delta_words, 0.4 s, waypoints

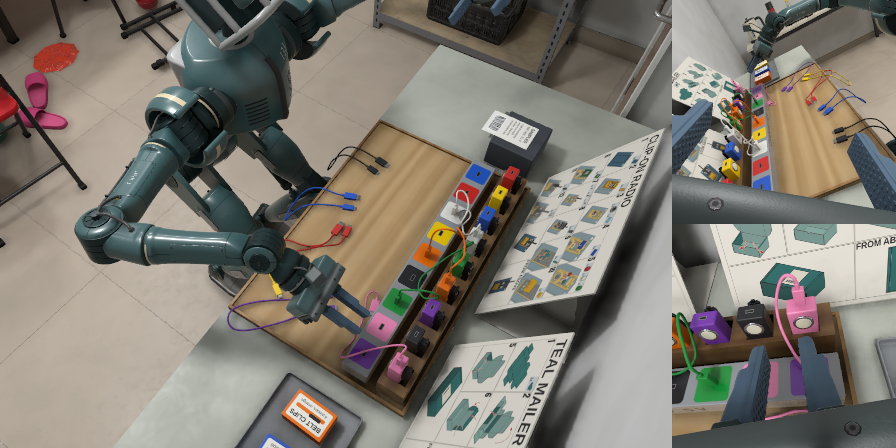R 41 935 411, 76 53 -36, -44 1 -90, 25. L 301 776 1054, -58 19 -79, -56 61 56, 110. Base. Camera 1081, 0 84 55, 100 0 0

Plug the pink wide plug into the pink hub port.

R left 2 up 3 away 37 tipaway 5 ccw 23 tipleft 18 L right 0 tipaway 0 B500500500
